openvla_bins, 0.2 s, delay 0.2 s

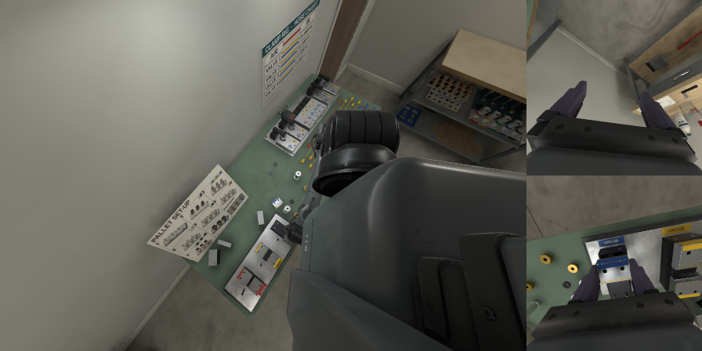R 130 289 846, 0 36 93, -59 75 -29, 51. L -247 662 486, -39 47 79, -3 85 -52, 94. Base. Head -80 69. Camera 997, 0 -36 -93

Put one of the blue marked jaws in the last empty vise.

128 128 128 128 128 128 113 128 128 128 128 128 128 255 128 128 128 128 128
